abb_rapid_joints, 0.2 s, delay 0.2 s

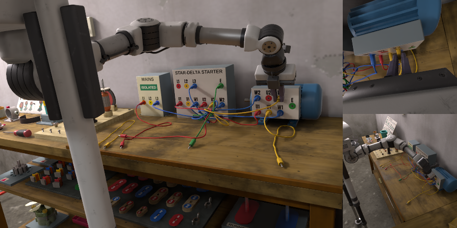R joints 17 102 102 81 108 77 95, 674 -528 115, 49 -14 -86, -29 -96 -1, 10. Torso joints 572. Base. Camera -287 -426 343, 93 26 -26, 24 -97 -11
MoveAbsJ [17.4,101.5,101.7,80.9,107.7,76.8,94.7], vmax, fine, tool0;
g_MoveTo 9.5;
Set_torso [572.2];
Set_base [0.0,0.0,0.0];

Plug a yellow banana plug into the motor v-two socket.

MoveAbsJ [17.9,100.8,102.3,78.3,109.0,75.1,96.1], vmax, fine, tool0;
g_MoveTo 0.0;
Set_base [-0.1,0.1,0.0];
